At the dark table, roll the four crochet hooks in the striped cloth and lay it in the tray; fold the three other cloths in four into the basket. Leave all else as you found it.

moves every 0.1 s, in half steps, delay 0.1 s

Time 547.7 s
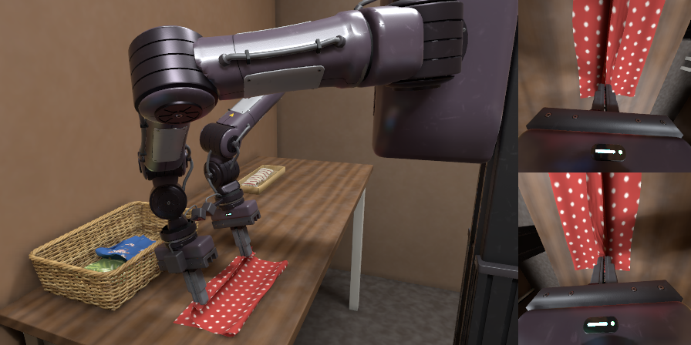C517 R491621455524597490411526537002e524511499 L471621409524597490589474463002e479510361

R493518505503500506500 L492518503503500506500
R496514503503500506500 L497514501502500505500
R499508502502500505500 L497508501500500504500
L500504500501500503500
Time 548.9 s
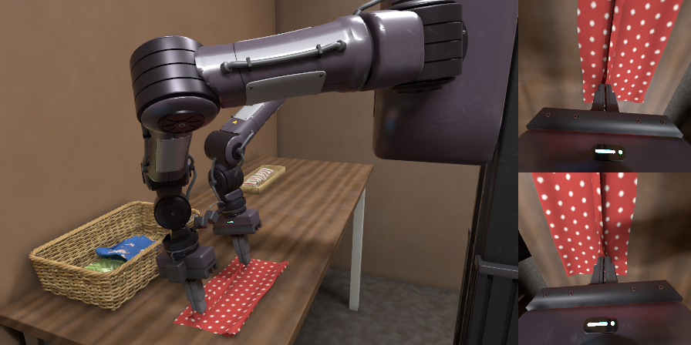C517 R491625455517598493409519538002e525514500 L470625409518598493591481462002e479512360

R510502498503500511516 L509500496503500511516
R507502499505500512500 L505500498504500513500
R504500500506500514528 L504500500506500514520
R504500497508500515500 L505500498506502514500
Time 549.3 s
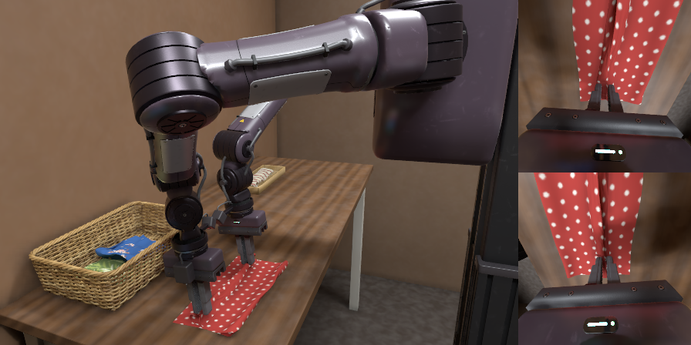C517 R492625455508600497408508538008e526513503 L471625408508600497592492462016e480511354

R506500497506500514536 L507500499508500515527
R508500497505500516500 L508500497508500515500
R509500500505500516520 L508500497506500514507
R508500497505500512500 L507500499504500513500
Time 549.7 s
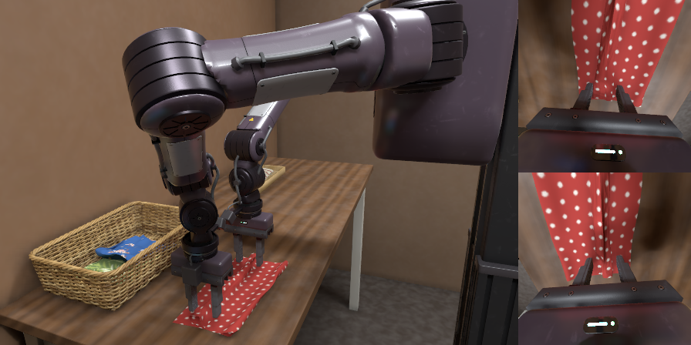C517 R493625454497600501408497539050e526512505 L472625408498600501592503461049e482511349

R505500498504500509500 L507500499504500509500
hold
R503502499
hold
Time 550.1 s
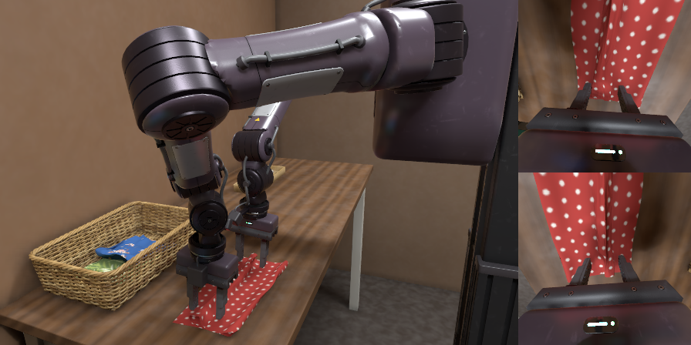C517 R494625454492600503408491538050e526511505 L473625408492600504592509462050e483511346

hold
R503504499 L502504501
R503506499 L503508499499500502500
R502510501 L503510499
R502512501 L503510499
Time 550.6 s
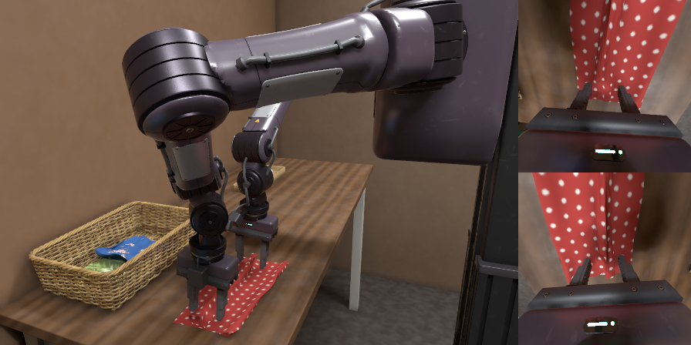C517 R494625454492600503408491538050e526512505 L473626408492600503592509462050e483511346

R505508498 L505508498
R505504498e499496497 L510504498
R508502497 L513502496
R510502498 L514502494
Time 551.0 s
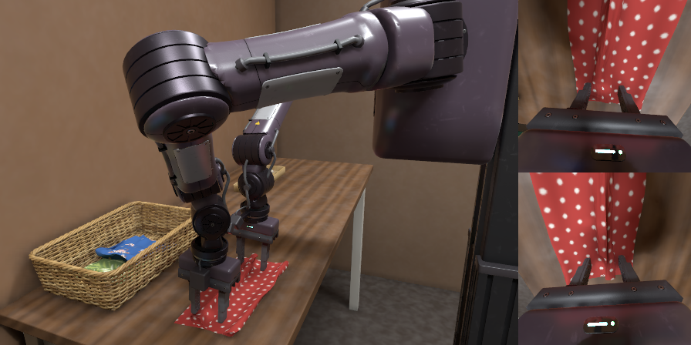C517 R495627454492600503408491538050e526512504 L474627407492600503592509462050e483512346

R510502498 L515502492
R510502498 L517502493
R510502498 L516502495
R510502498 L514502494
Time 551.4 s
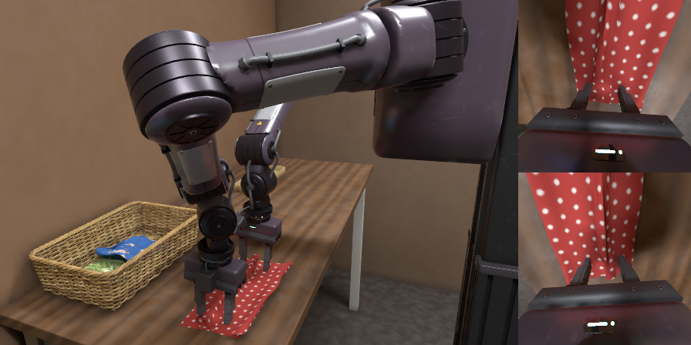C517 R496627453492600503408492538050e526512504 L477627406492600503592509462050e483512345

R508500497 L513500496
R506496497 L511496497
R504494497 L505494498
R503494499 L502494501
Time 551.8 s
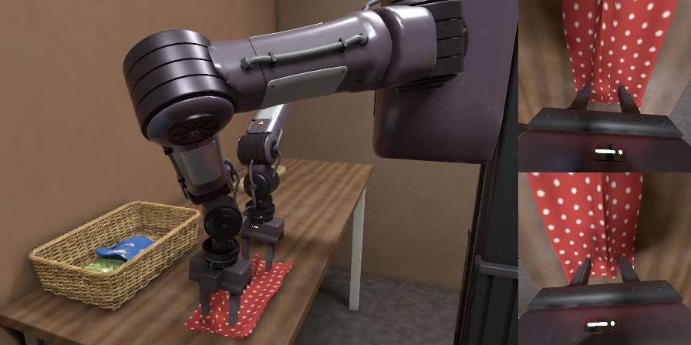C517 R498626452492600503408491538050e526512505 L480626405492600503592509462050e484512343

hold
R502500501
hold
hold
R500502500499500497500 L500502500499500497500
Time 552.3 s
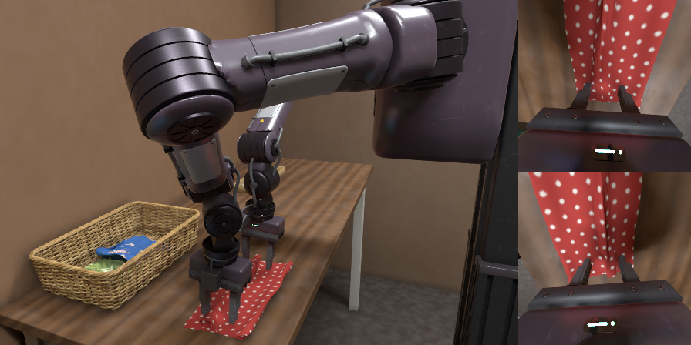C517 R498625453492600503408491538050e526512505 L480625405492600503592509462050e484512343

R500504500497500496500 L499502502498500495500
R499504502497500494500 L496504503497500494500e492496516
R499504502497500492500 L494506503497500494500e492498520
R499506502497500492500 L496508503497500492500e493500517
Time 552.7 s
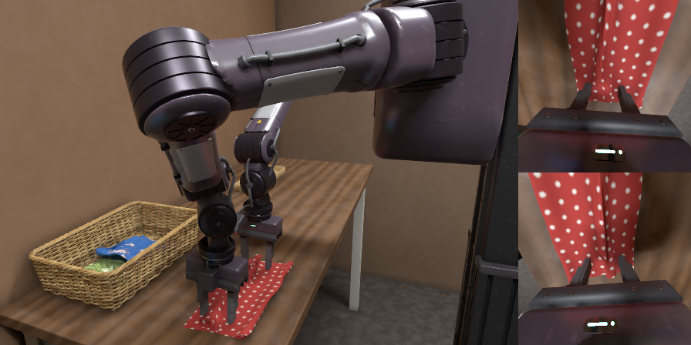C517 R497626453496600501408496539050e527512505 L479626405496600502592505462050e483511345

R502510501497500494500 L499508502497500492500e494500515
R502510501497500496500 L502508501e497504510
R502508501499500497500 L502506501499500497500
hold
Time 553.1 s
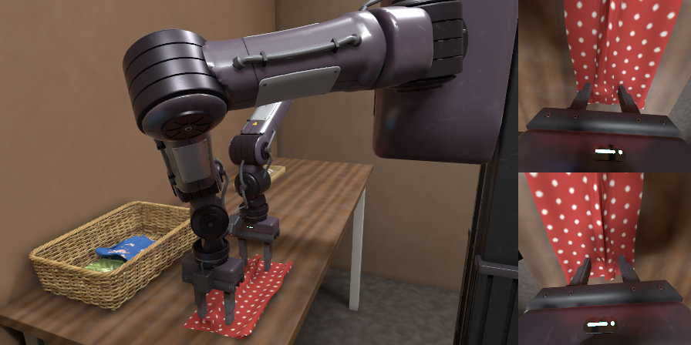C517 R497627453500600499408500539050e527513505 L478627406500600500592500461050e482512348

R503504499 L502504501
hold
hold
R503504499500500500503 L505504498500500500507
R505504498500500500507 L506504497500500500513
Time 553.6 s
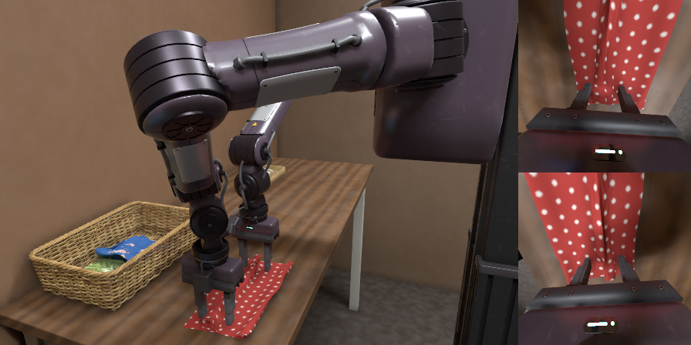C517 R497627453501600500408501539050e526514504 L478627406501600500592499461050e482512348

L508504497
R507504499498500499510 L508504497500500500516
R505504498 L508504497
R505504498500500500504 L508504497498500499507
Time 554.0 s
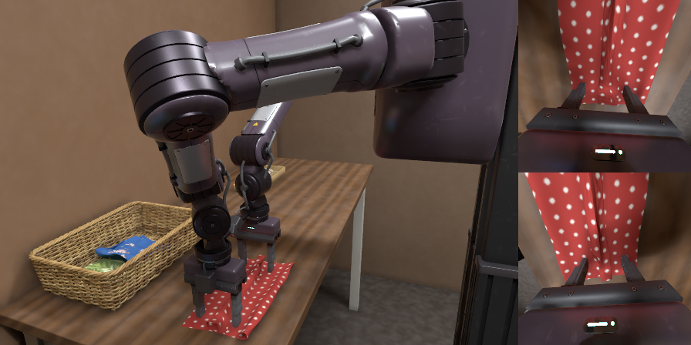C517 R498627452501600499408501539061e527514504 L479627405501600500592500461070e482512347

R507504499 L509504496
R507504499 L508504497500500500500
L509504496
R507504499 L509504496
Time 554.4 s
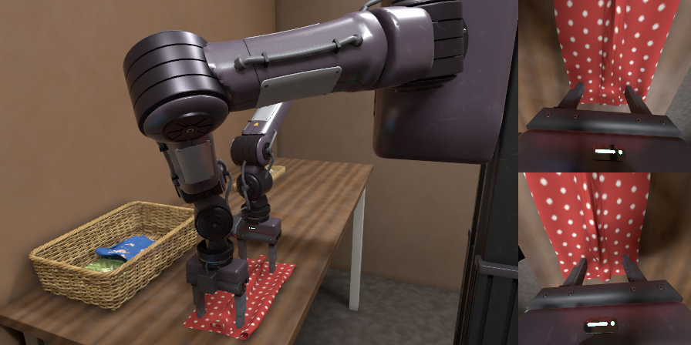C517 R498627452500600500408500539065e527514505 L480627405500600500592500461077e482512347

R507500499 L506500497
R504496500 L505496498
R500494500 L502494501
R502492501 L502492501
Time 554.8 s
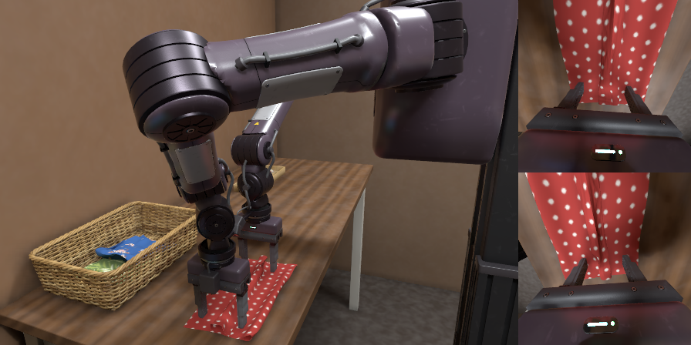C517 R499627452501600499408501539065e527514505 L481627404501600500592499461077e483512346

hold
R502500501
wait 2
R502502501501500503497 L501502498501500503496
R500502500502500505495 L499502497502500505500
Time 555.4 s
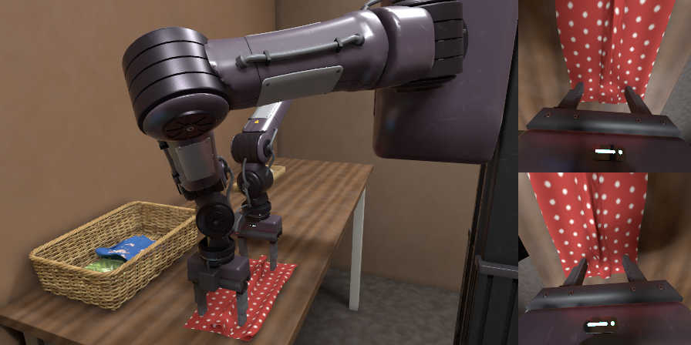C517 R499626452501600499408501539065e527513505 L481626404501600500592499461077e483511346

R496502503502500505500 L496502498502500505495
R491504504503500504500 L493504501502500505500
R485504508 L487504504501500503495
R482502509501500503495 L483502507
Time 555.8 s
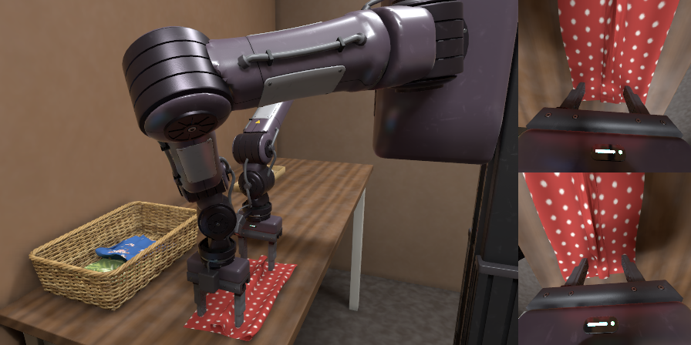C517 R497626453497600501408497539060e527513505 L480626404497600501592503461067e483511345

R479500510e497492496 L481498510500500500495
R479498510500500500495 L481498510
R480496508 L479498510502500501495
R482498509500500500495 L479498510
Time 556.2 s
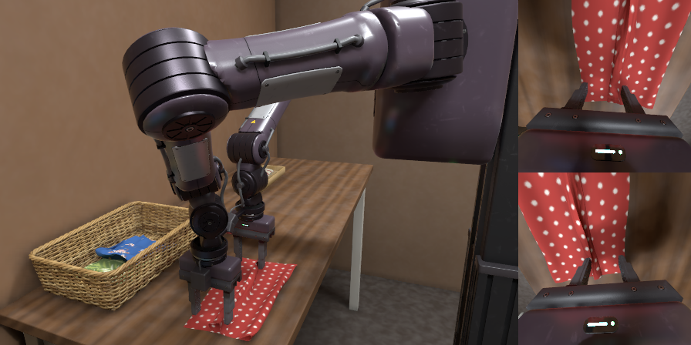C517 R493626455497600501408496539050e526512504 L475626406497600501592503461062e482511347

R482500509 L478498511500500500495
R482500509 L478498511
R482500509 L478500509499500502495
R483502507 L479502510
